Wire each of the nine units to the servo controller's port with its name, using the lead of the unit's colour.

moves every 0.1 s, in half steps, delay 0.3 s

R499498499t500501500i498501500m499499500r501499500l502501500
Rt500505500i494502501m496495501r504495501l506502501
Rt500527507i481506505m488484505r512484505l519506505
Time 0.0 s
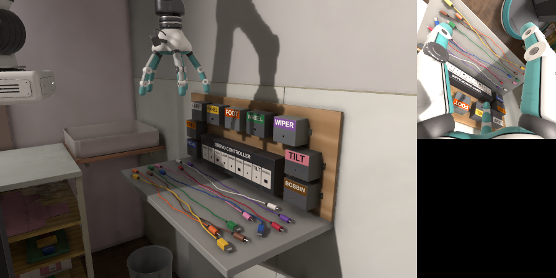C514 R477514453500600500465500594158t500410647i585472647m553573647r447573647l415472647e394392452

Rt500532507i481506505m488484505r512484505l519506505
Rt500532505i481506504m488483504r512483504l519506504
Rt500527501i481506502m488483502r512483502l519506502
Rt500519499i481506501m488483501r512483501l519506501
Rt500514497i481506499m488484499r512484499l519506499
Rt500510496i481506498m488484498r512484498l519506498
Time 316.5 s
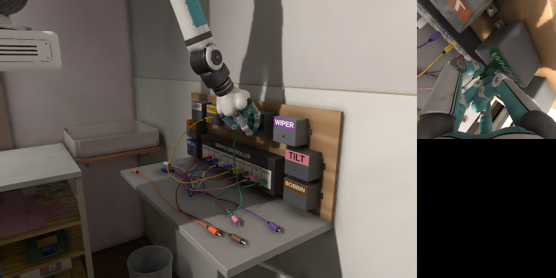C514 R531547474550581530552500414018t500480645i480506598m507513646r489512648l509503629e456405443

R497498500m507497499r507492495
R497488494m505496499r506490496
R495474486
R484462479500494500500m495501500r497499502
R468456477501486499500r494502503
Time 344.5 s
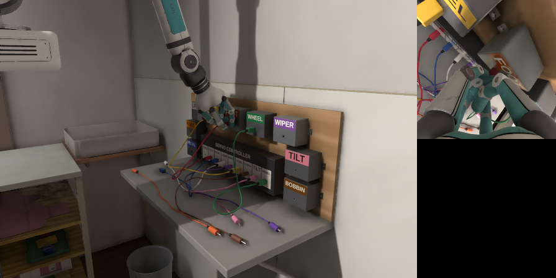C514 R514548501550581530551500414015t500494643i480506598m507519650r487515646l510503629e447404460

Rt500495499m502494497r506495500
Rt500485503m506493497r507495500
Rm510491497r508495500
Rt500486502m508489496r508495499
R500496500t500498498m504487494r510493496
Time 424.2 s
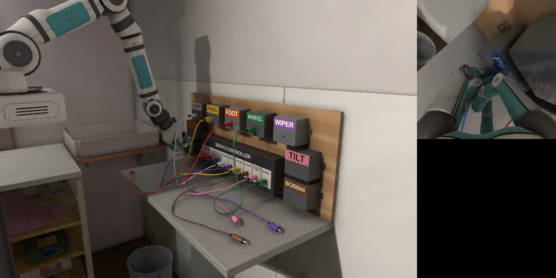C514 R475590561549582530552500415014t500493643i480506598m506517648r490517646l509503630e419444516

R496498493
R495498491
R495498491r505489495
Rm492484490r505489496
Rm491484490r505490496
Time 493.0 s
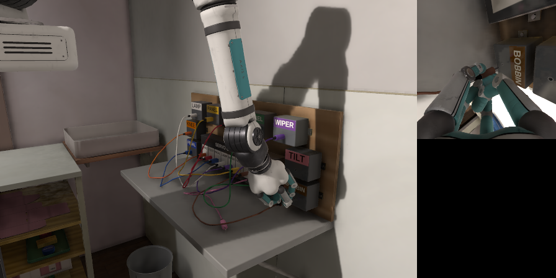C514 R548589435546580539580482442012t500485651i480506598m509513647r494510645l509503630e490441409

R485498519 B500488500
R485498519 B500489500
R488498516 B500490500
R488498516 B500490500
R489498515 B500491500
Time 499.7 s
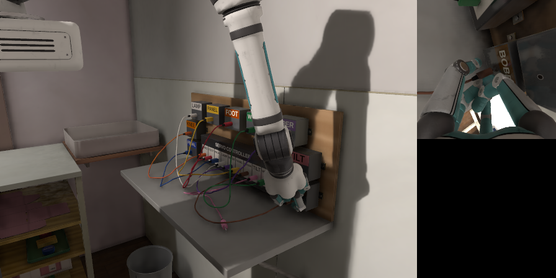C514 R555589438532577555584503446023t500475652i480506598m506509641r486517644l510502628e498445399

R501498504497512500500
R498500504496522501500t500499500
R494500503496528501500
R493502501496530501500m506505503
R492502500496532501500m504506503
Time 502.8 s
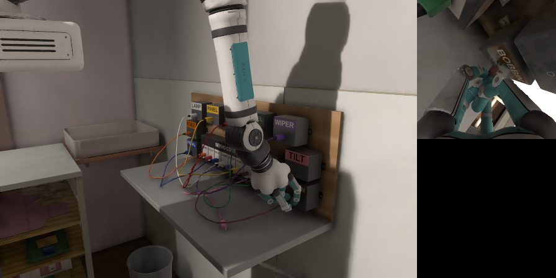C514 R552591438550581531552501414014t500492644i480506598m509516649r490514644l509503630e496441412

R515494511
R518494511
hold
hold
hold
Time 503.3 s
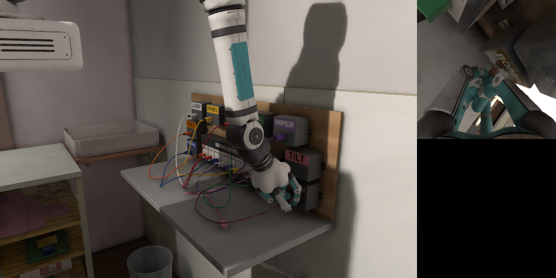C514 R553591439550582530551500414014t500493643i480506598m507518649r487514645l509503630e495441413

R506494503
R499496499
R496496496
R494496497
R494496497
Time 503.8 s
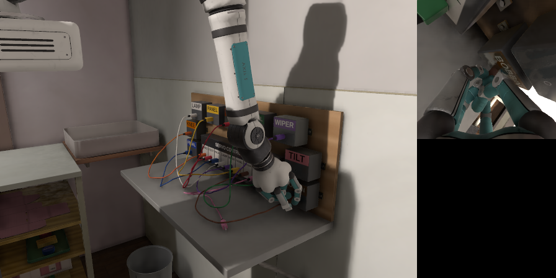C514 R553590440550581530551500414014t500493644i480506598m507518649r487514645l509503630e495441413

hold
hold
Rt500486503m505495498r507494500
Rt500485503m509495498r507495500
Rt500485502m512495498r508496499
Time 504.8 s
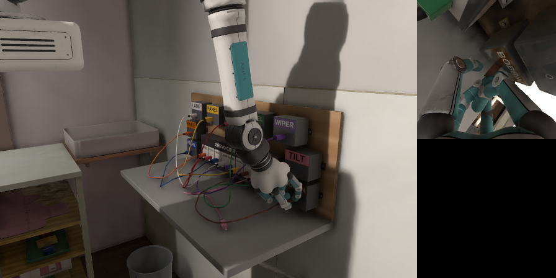C514 R552590439550581530552500414025t500475646i480506598m519512647r492512648l509503630e495441413

Rt500502500m490503501r498504499
Rm485502500r496507500
Rt500501500m484501499r496508500
Rm485500498r499507499
R496500496m490497497r503499498
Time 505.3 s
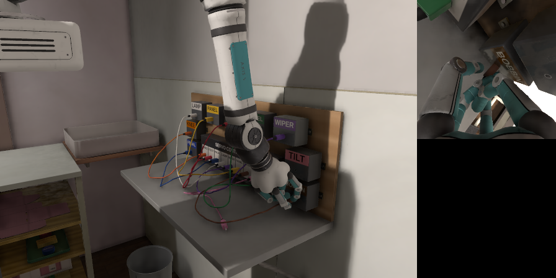C514 R552590439551581530552500414021t500480646i480506598m510514647r489514649l509503630e495441413

R496492487m497494497r504495498
R497478479m508492498r504493499
R490462474500508500500t500500501m508496499
R480454472500518500500m506501500r503497499
R472460472499528499500m503503501
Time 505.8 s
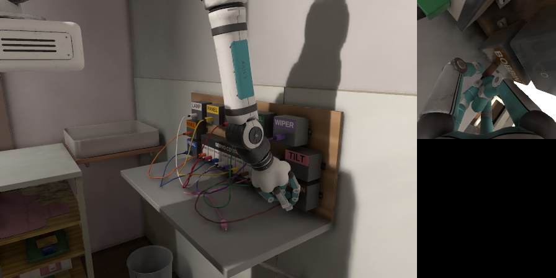C514 R552588437550581530552500414017t500480646i480506598m503511646r489515648l509503630e495439411

R465472470496534498500
R460480468496538498500t500499500
R459482467497538497500
R459484467497538497500
R459488467497538500500
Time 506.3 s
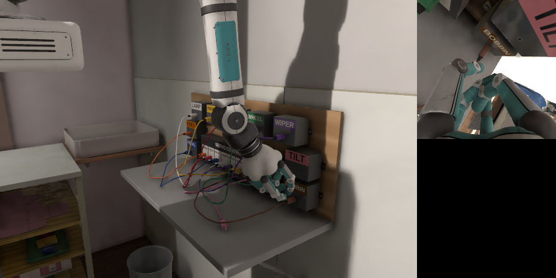C514 R545579429557581515528498404017t500480647i480506598m509513646r492512647l509503630e492428414

R459490467497538500500
R460490468497538497500
R457492471497540497500
R454496477497540497500
R451502485497538497500
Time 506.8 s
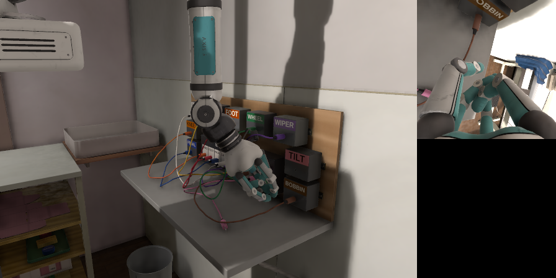C514 R534576420559580492493495400018t500479647i480506598m509513646r492512647l509503630e488425421

R448508493497538500500
R447512505497538500500
R451514515497538497500
R455518519497538497500
R458520525499538499500
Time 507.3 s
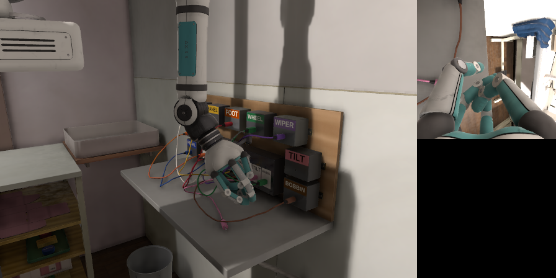C514 R521578417553579468458492410018t500479647i480506598m509513646r492512647l509503630e483426433

R461520528499538499500
R463522531497538497500
R466524534497538497500
R467524535499538499500
R470522535497538500500
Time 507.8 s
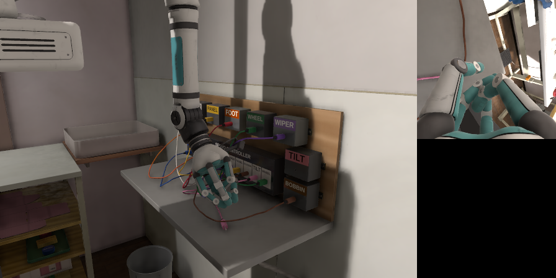C514 R510583424540577450429491430018t500479647i480506598m509513646r492512647l509503630e476434447

R472522534497536500500
R475520531499526499500
R479516525500514500500
R485512516
R491506508
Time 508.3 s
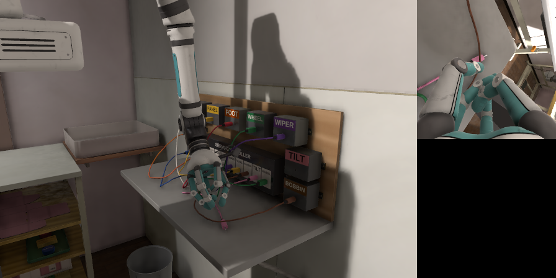C514 R502590434523575438410491456018t500479647i480506598m509513646r492512647l509503630e471444455

R496502504
hold
hold
hold
hold
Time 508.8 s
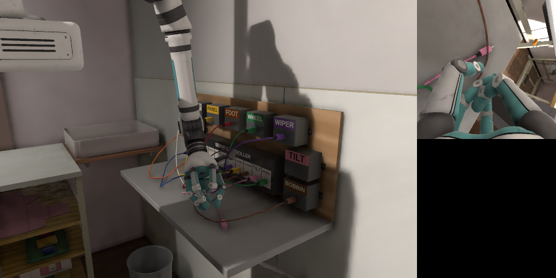C514 R499592437521575437410490458018t500479647i480506598m509513646r492512647l509503630e469446457

hold
R500498494
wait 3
R514506495
R527514491501502499500
R532520487501506499500
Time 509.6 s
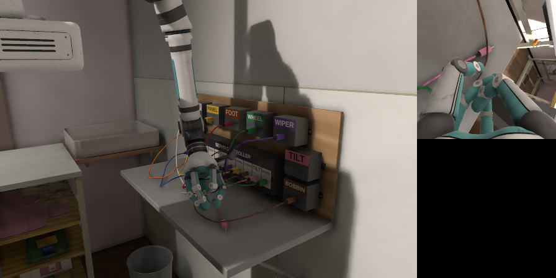C514 R499592436521575437410490458018t500479647i480506598m509513646r492512647l509503630e469446456

R532520484501506501500
R523518484501504501500
R514514482
R507508478
R504502472
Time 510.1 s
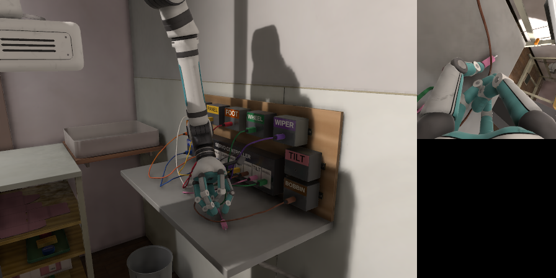C514 R507596434518575437408490462018t500479647i480506598m509513646r492512647l509503630e474452452

R504498469
R506498468
R504502466
R504504466
R504504466
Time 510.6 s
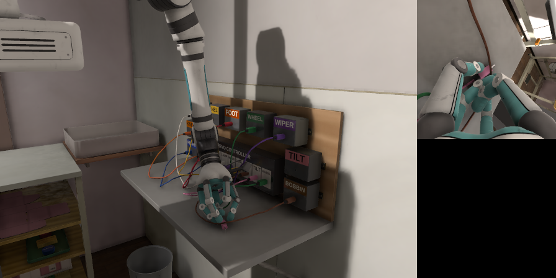C514 R508598428518576437408491462018t500479647i480506598m509513646r492512647l509503630e478452449

R503504468
R501504472
R502502476
hold
Rl500499500
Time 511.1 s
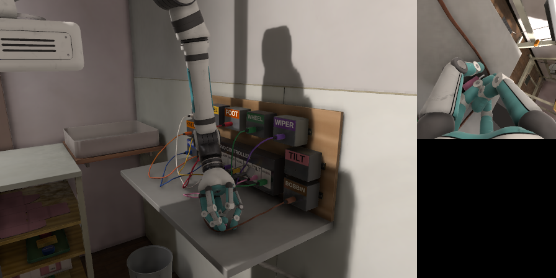C514 R510599419518576437408491462017t500479647i480506598m509513646r492510646l509503630e481452445

hold
hold
R497486506
R495472515
R494470532
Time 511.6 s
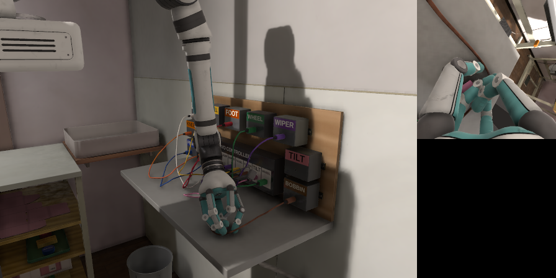C514 R510600417519576437408491462017t500479647i480506598m509513646r493510646l509503629e482452444

R492474545l500501500
R491482546
R495490527
R498498507
hold
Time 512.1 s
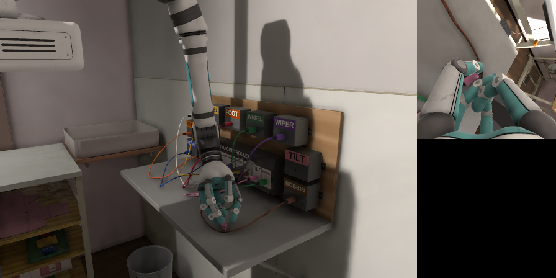C514 R509594426519576437408491462018t500479647i480506598m509513646r492511646l509503630e477447449

hold
hold
R498496507
R495496515
R495496521
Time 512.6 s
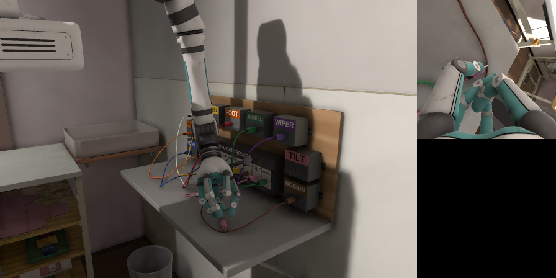C514 R508593428518576437408491462018t500479647i480506598m509513646r492512646l509503630e477447449

R495498521
R495498513
R499498501
hold
hold
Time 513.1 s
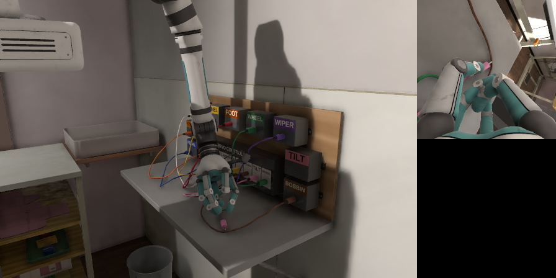C514 R507593433518576437408491462018t500479647i480506598m509513646r492512646l509503630e475448451

hold
R502506487500502500500
R504516478499504499500
R504524478499504499500
R502526485500504500500
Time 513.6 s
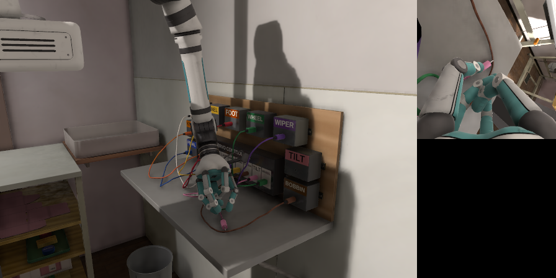C514 R507593433518576437408491462018t500479647i480506598m509513646r492512646l509503630e475448451

R500522492
R499516496
hold
hold
R500500497r498500500
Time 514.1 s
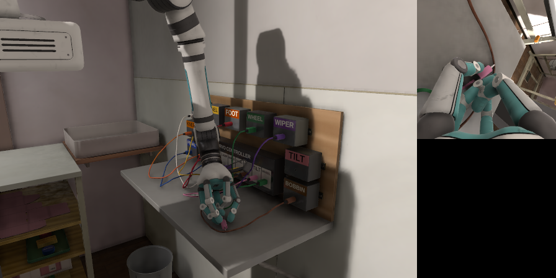C514 R508599429516575436407491465018t500479647i480506598m509513646r492512646l509503630e477454450

hold
Rt500504501
Rt500506500r502496499
Rt500506500r504493495
Rt500507499
Rt500507499r503494496
Rt500508498
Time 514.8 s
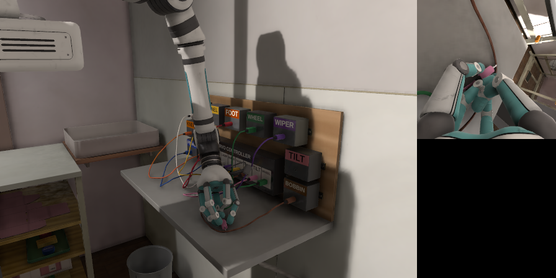C514 R508600429517575436407491465015t500482647i480506598m509513646r493511646l509503630e477455450

Rt500510496
Rt500509496
hold
Rr503493496
Rt500507497
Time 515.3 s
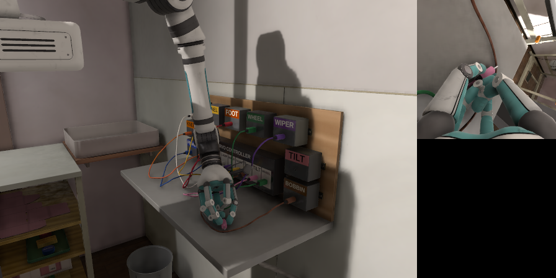C514 R508600429517575436407491465012t500486649i480506598m509513647r495510645l509503630e477455450

hold
hold
R499498496
R499496496
R500492497
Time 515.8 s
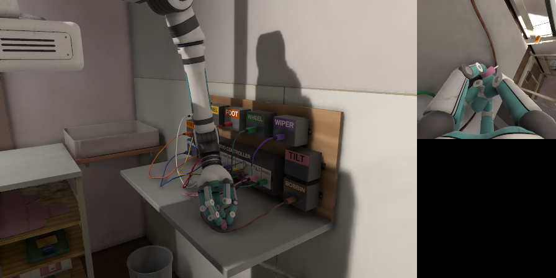C514 R508600429517575436407491465012t500486649i480506598m509513647r495511645l509503630e477455450

R499488499
hold
hold
R500498497
hold
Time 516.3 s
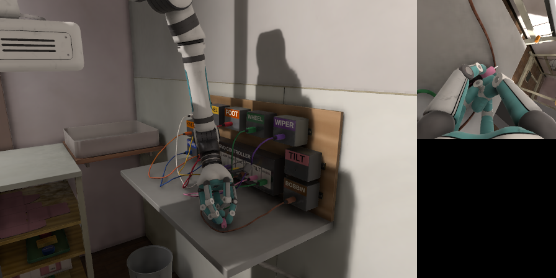C514 R508598429517575436407491465012t500486649i480506598m509513647r495511645l509503630e477453450

R500496497
R503480494501496499500
R508466490503490497500
R509462486506480497500
R508464488509470498500
R508464488510466496500
R508466488509466495500
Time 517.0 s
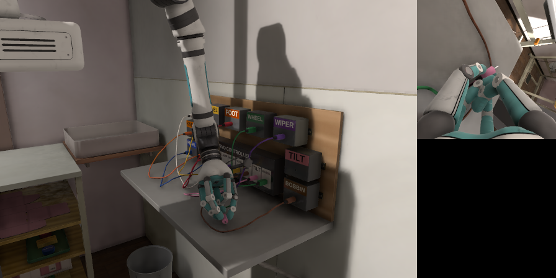C514 R509594429520576437408492462012t500486649i480506598m509513647r495511645l509503630e477449449

R508468488509466495500
R509468489509464495500
R512468489510464496500
R513468488510464496500
R515470489510464496500
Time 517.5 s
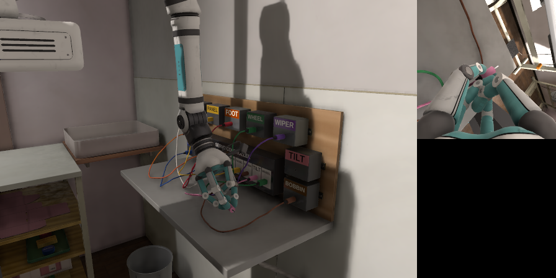C514 R512585426541579455426500433012t500486649i480506598m509513647r495511645l509503630e477433445

R516472488509464495500
R517472489509466495500
R520472490510466496500
R522474491510464496500
R523476490510464496500
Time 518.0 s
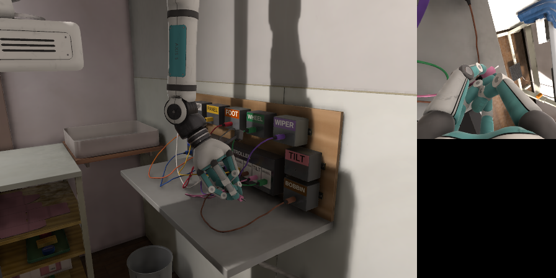C514 R516577424555580478452509413012t500486649i480506598m509513647r495511645l509503630e481424436

R524480491510464496500
R529482493512464495500
R530484494510464496500
R533488494510464496500
R533490497510464496500
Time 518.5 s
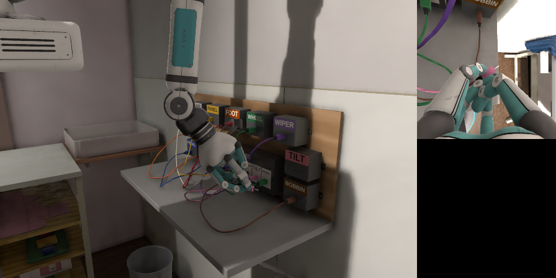C514 R523571423561579504483519403012t500486649i480506598m509513647r495511645l509503630e487419419

R531490499510464496500
R532492503512464495500
R532494506512464495500
R531496507510464496500
R531496510510464496500
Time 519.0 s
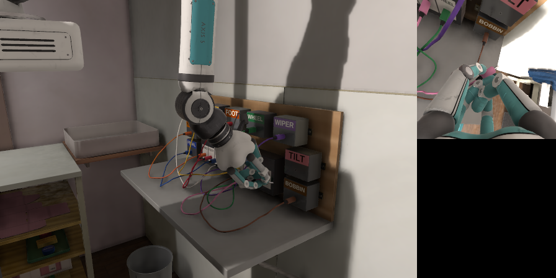C514 R532568423558575531516527405012t500486649i480506598m509513647r495511645l509503630e491420401

R531496513510466496500
R529498514510466496500
R526500517510464496500
R526500517510464496500
R526502520509466495500
